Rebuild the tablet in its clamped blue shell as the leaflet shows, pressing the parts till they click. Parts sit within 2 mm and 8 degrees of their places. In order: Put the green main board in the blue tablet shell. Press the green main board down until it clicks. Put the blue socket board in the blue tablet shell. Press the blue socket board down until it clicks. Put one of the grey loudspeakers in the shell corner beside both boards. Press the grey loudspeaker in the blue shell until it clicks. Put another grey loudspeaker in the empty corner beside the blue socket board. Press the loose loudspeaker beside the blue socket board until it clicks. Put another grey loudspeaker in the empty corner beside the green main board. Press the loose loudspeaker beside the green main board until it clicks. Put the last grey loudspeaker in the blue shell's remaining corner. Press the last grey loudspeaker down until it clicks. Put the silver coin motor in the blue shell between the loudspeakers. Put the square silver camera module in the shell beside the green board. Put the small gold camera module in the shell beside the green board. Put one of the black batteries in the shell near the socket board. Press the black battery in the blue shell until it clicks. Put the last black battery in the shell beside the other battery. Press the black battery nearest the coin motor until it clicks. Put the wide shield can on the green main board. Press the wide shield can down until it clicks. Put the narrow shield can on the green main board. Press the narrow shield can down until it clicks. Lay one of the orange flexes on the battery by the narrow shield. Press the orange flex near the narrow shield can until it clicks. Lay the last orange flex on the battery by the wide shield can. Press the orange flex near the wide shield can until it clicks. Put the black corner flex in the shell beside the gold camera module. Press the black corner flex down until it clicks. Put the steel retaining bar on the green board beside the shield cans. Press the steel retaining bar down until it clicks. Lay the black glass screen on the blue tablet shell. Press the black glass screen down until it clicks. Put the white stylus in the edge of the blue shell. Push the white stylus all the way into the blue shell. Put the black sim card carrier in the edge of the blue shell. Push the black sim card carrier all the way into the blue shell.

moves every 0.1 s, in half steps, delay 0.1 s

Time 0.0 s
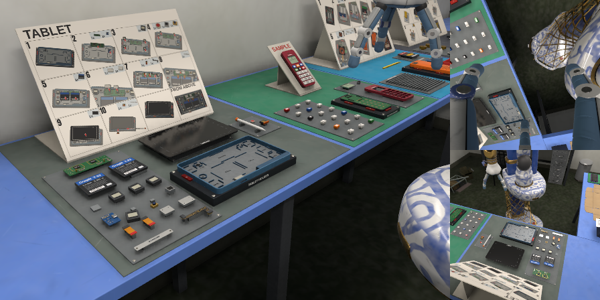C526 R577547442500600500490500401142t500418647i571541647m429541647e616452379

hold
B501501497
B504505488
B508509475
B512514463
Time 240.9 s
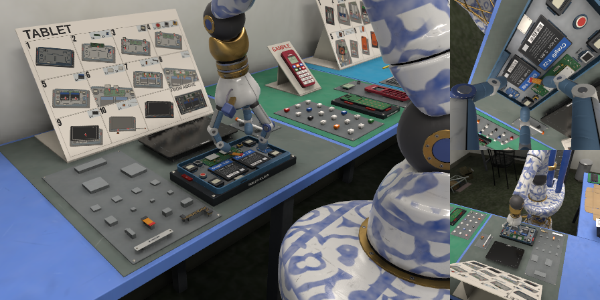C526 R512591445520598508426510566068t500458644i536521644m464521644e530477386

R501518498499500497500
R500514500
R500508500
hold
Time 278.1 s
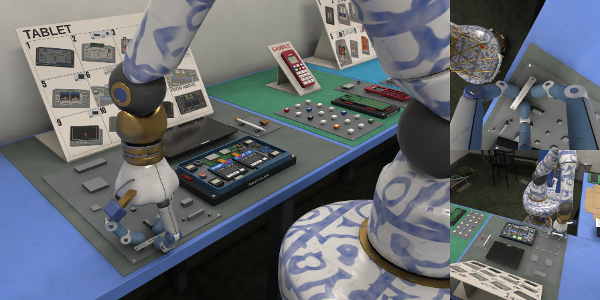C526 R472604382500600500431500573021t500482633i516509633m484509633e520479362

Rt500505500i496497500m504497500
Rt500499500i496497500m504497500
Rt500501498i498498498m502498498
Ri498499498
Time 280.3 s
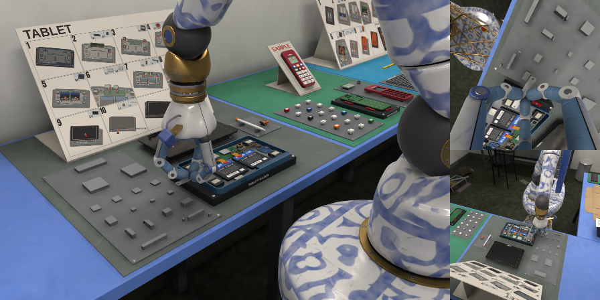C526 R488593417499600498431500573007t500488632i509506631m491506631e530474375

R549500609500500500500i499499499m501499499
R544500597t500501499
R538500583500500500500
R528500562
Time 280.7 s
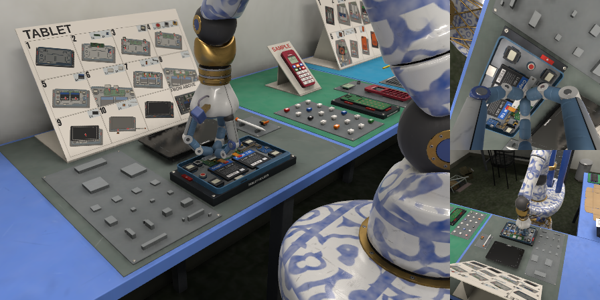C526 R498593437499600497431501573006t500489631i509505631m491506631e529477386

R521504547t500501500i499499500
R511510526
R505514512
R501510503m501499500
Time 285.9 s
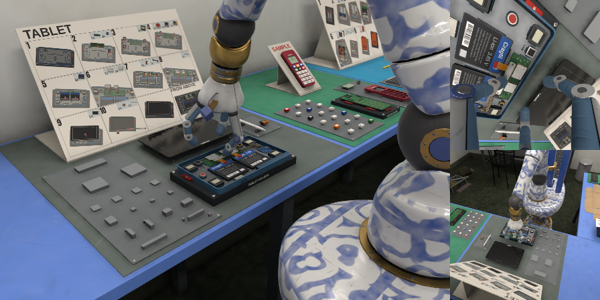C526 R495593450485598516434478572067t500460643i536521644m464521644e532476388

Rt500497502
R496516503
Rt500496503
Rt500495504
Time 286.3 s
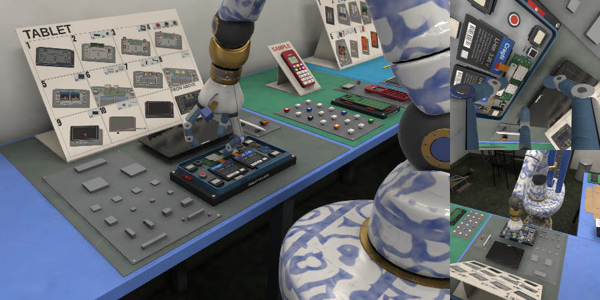C526 R496594449486598515434479572066t500461642i536521644m464521644e532476388

R496512503t500494504
R496504503t500493504
R496492503
R495476504504496502500t500493503
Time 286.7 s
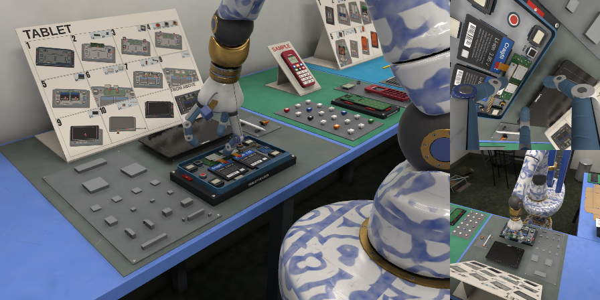C526 R495593450486598515433479572068t500458645i536521644m464521644e532476388

R497464505503490499500t500491503i503501502m497501502
R494470515502476496500t500492501i508504502m492504502
R491488527502460492500t500490500i512507502m488507502
R486498540503442486500t500488499i515508501m486509501e480520530
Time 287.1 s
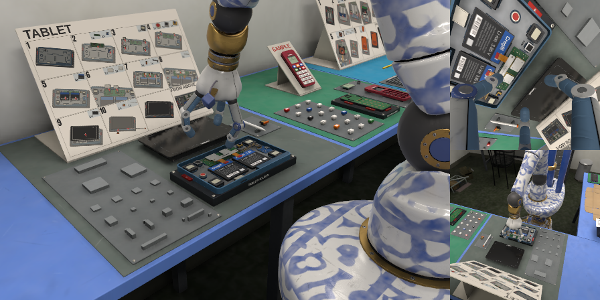C526 R494588453486598514422481559085t500448648i543525646m457524646e534476388

R482500547504428484500t500485499i516509500m484509500e475526539
R481500553501420485500t500483500i516509500m484509500
R480502555501416485500t500484500i516510500m484509500
R480502555500414487500t500485500i514508500m486508500
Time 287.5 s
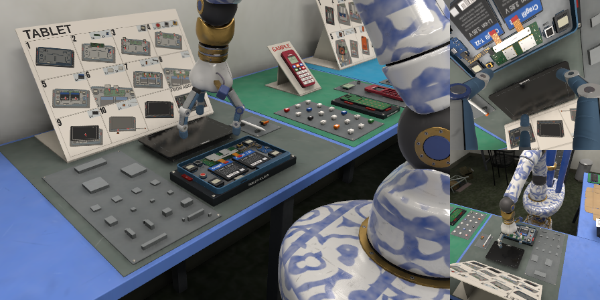C526 R490588463492599508401491508127t500428647i562536647m438536647e529482398

R481500553498416487500
R482500552497422489500t500494500
R483502545497430492500m499501500
R486502536498444495500
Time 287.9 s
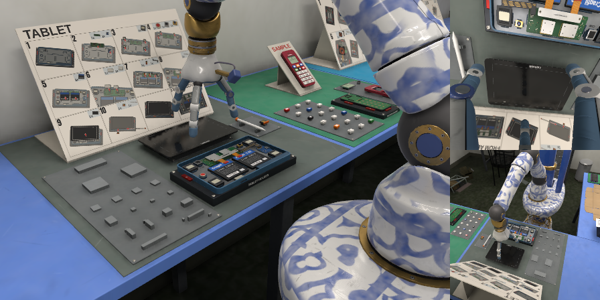C526 R487588474498600502412499453142t500418647i571541647m429541647e527491410

R491500529497456496500
R494500520499470497500
R496500512500482500500
R497500505500492500500
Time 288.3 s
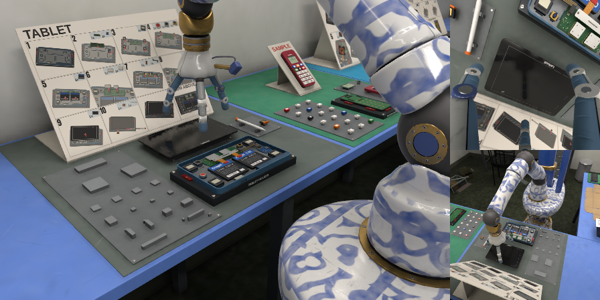C526 R485588478500600500426500433142t500417647i571541647m429541647e527495415

hold
R500500500
hold
hold
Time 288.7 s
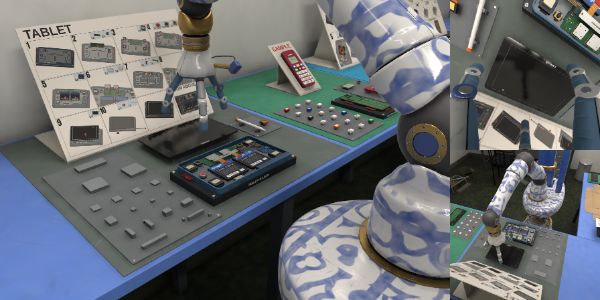C526 R485588478500600500427500432142t500417647i571541647m429541647e527496415

hold
Rt500499499i502501499m499501499
Rt500492494i508505495m492504495
Rt500482488i517510489m484509489
Rt500477483i521513484m479512484
Rt500481485i518511485m482511485
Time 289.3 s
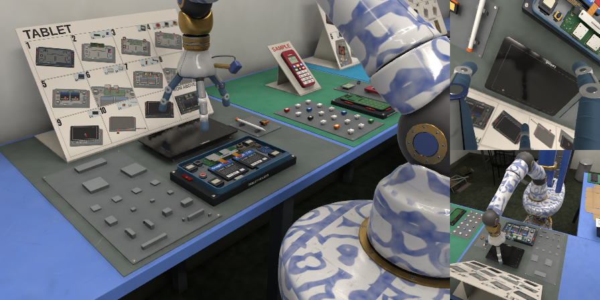C526 R485588478500600500427500432142t500406639i581547641m419546641e527496415

hold
hold
hold
hold
R500508500t500506505i495496504m506496504
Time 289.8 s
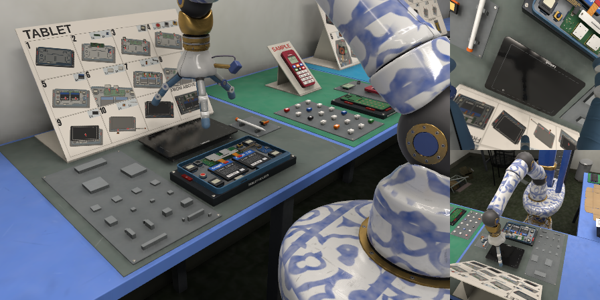C526 R485588478500600500427500432142t500391627i594555630m407554630e527496415

R500516500500498500500t500512510i489493508m511494508
R500524500t500512510i489493508m511493508
R500526500t500512509i490494508m510494508
R500526500t500510507i495497504m505497504
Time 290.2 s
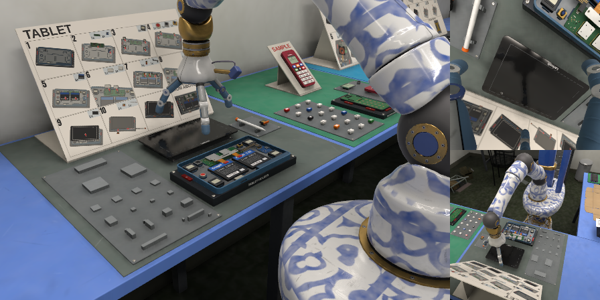C526 R485593478500600500427500432142t500404637i583548638m418548638e526497416

R500526500t500504503i496498503m504498503
R500524500t500503502i495498503m504498502
R500522500t500500499i496498502
R500520500t500508503i488493506m512493506
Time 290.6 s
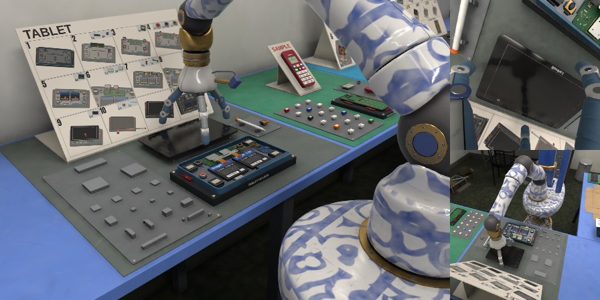C526 R485598478500600500427500431142t500409641i578545641m422545641e525499417

R500516500t500499500i501500500m499500500
R500510500t500506503i491495504m508495504
Rt500499501i503501499m497502499
Rt500499500i502501499m497502499
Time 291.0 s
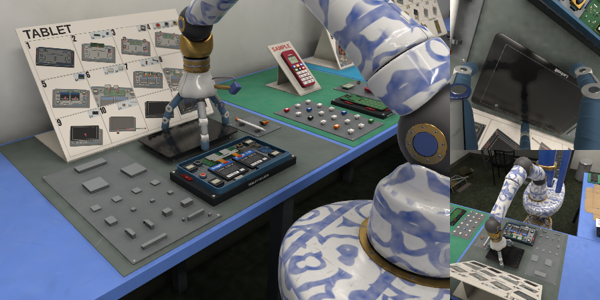C526 R485600478500600500427500431142t500414644i572542645m428542645e525500418

Rt500499500i494496502m507496502
Rt500506503i493496503m508495503
Rt500513504i494496503
Rt500507503i496499502m503499502
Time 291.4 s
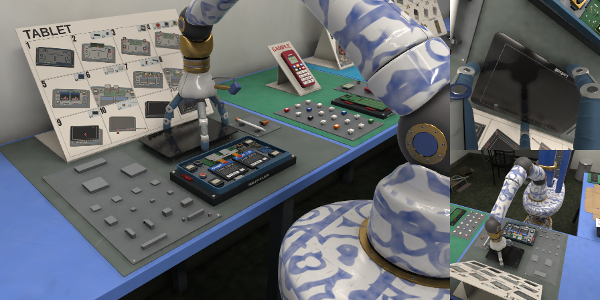C526 R485600478500600500427500431142t500417645i571540645m430540645e525500418

Rt500502501i491496503m508496503
Rt500508503i477488505m522488505
Rt500519505i465481505m534481505
Rt500524505i462480504m538480504
Rt500523505i462482504m538483504
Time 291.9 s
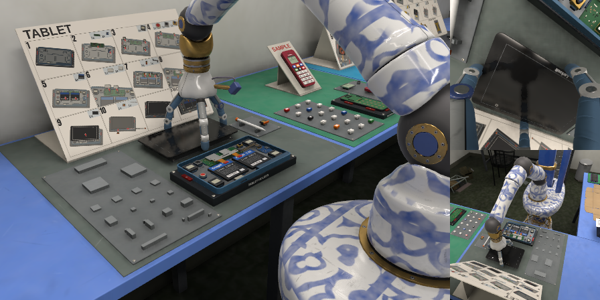C526 R485600478500600500427500431141t500421647i569536646m431536646e525500418

Rt500519504i461485504m539486503
Ri460486503m540487503
R500500500
Ri461488504m540489503
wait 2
Rt500515503i460488504m540489503
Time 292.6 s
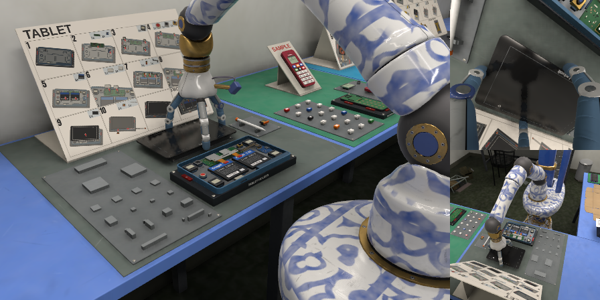C526 R485600479500600500427500431137t500425648i569536646m432536647e525500418

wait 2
R500490500t500514503i458489504m540489503
R500480500
R502464496
R506456492t500512502m541489503
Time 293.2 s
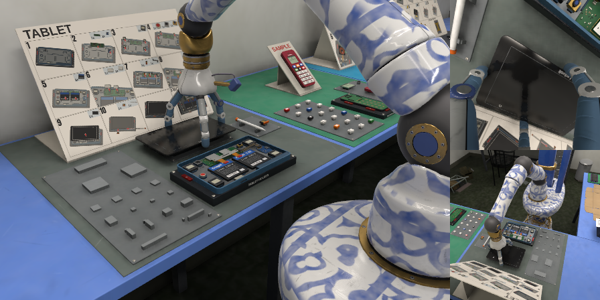C526 R485596478500600500427500431137t500426649i569537646m432537647e525498417

R517462475
R532480456t500511502i457489503m541490503e516456461
R544490442501500498500e520450454
R550496436t500510502m542490503
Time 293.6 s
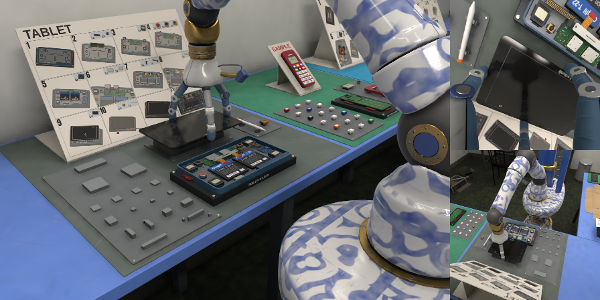C526 R491591470500600501427501432137t500426648i569537646m432537647e529489409

R547498437t500509502i456489503
R540498444
R530498459i456490503m542490503
R520498474t500508502
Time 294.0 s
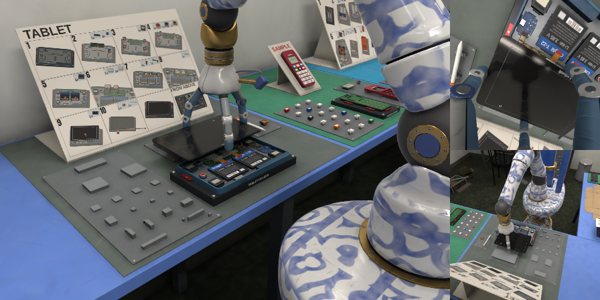C526 R499591459500600501427501432138t500426648i569537646m432537647e535481402

Ri455490503m543491503
R502500496t500507502
R500500500
Rt500506502i455490503
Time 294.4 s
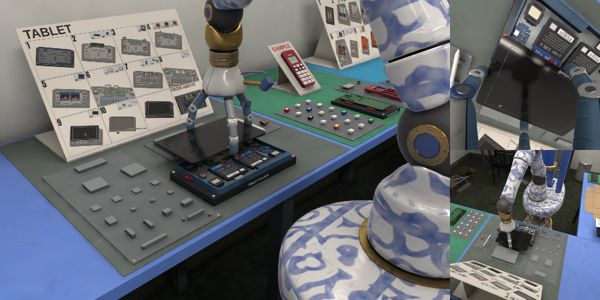C526 R500591457501600501427501432138t500425649i569537646m432537647e535481401

R503498499
R509498491501500498500t500506501i454491503m544492502
R519500481
R532500465503500499500
R543502453504500500500
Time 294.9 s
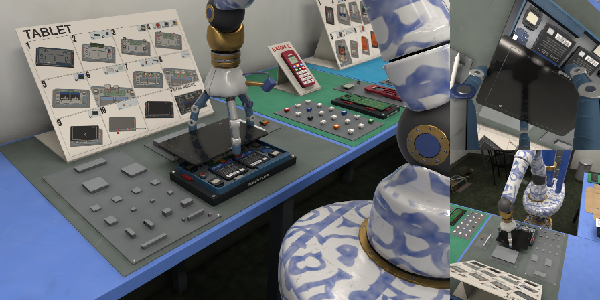C526 R503592455501600501427502432138t500425648i569538646m432537646e538478398

R545500449
R539502455503498499500
R527508471
R513514484
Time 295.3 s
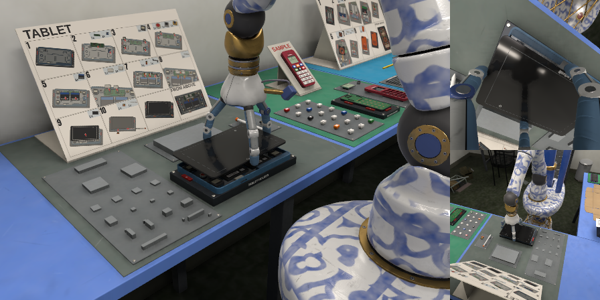C526 R512592445501600505428504431138t500425648i569538646m432537646e543474392

R505514496
R501512498t500504501i466488505m533489504
R500506500t500501500i489497503m511498503
Rt500499500i500501500m500501500
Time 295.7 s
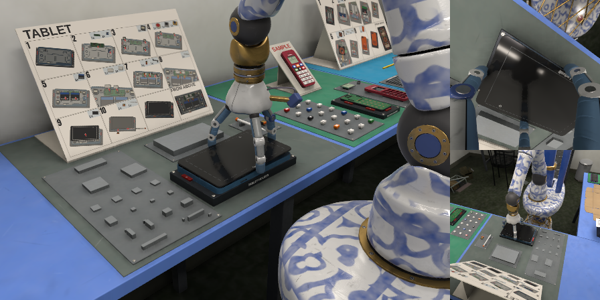C526 R513595444501600504428504431138t500425648i569537646m432537647e542474393

Rt500499500i501502500m499501500
R500500500t500498500i501502500m499501500
Ri501501501m499501501
Rt500494499i504503499m496503499
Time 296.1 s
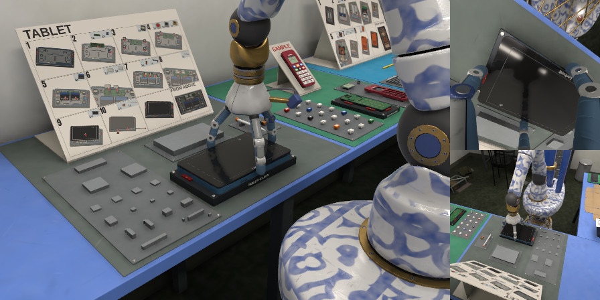C526 R513595444501600504428504431142t500423648i572539646m429538646e542474393

Rt500493497i504503498m496504498
Rt500494497i502503498
Rt500496498i500502499m499502499
Rt500498499m500501500
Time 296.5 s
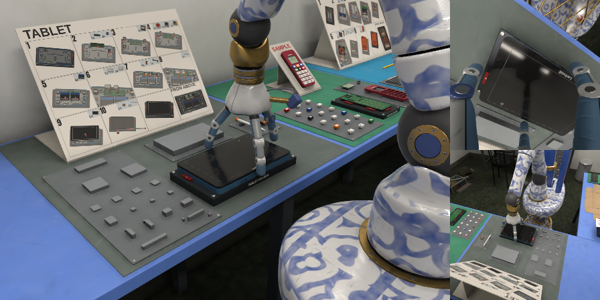C526 R513595444501600504428504431142t500416645i575542644m425542645e542474393

hold
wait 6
R500498500
R500486500
R500474500
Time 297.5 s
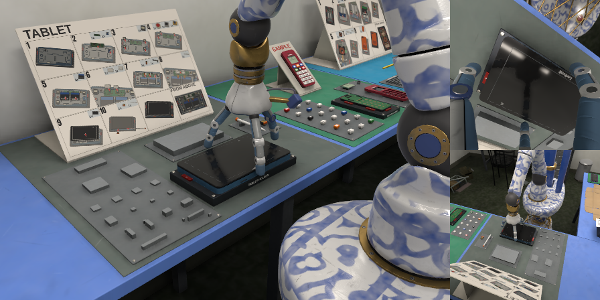C526 R513594444501600504428504431142t500415645i575543644m425542645e542474392

R500470500
R500474500
R500486500
R500494500
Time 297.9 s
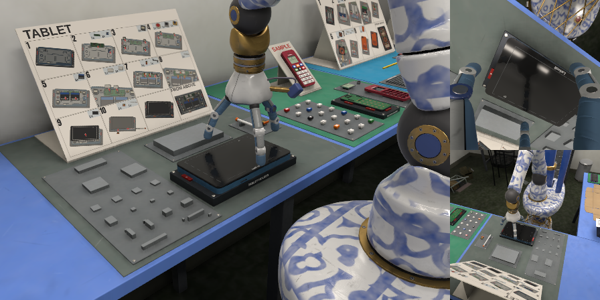C526 R513589444501600504428504431142t500415645i575543644m425542645e544472390

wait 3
Rt500501500i499499501m501500500
Rt500502501i498499502m503499501
Rt500503502i497498502m503499502
hold
Ri498499501m502499501
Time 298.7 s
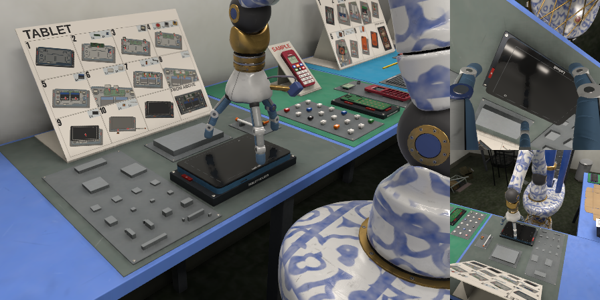C526 R513589444501600504428504431142t500417646i573542646m427542646e545472390

hold
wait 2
R498500499t500506500i495497500m505497500
R496500495t500511500i490494500m510495500
R491500491t500511500i490494500m510494500
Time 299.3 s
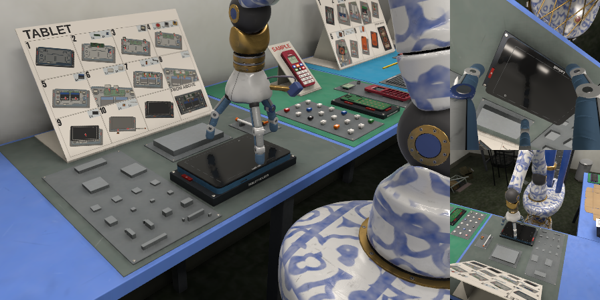C526 R512589443501600504428504431137t500423647i567538647m434538647e544472390

R488500489498500499500t500509500i490494500m510494500
R487502486t500507500i490494500m510494500
R487502486497502501500t500506500i492495500m504498500
R485500485497502501500t500506500i496498500m504498500
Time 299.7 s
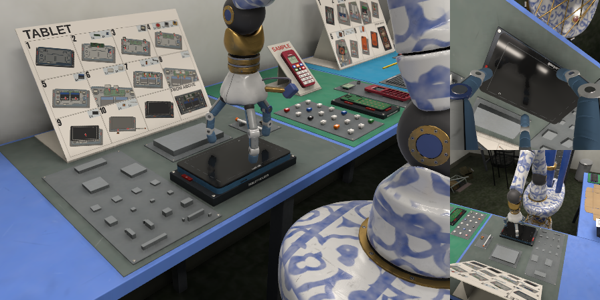C526 R510590441501600503427503432112t500434647i554531647m446531647e543472389

R485500485496500500500i500501500m500500499
R489502487t500501500i492496500m509494500
R491502491t500498500i499499500m501499500
R492500494t500502500i499499500m501500501
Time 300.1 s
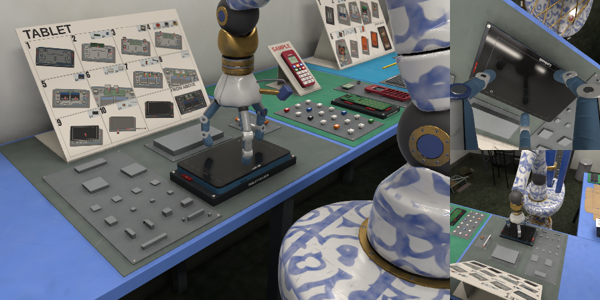C526 R507590438502600501427502432102t500437647i550529647m450528647e543473389

R494500495m498502500
hold
hold
hold
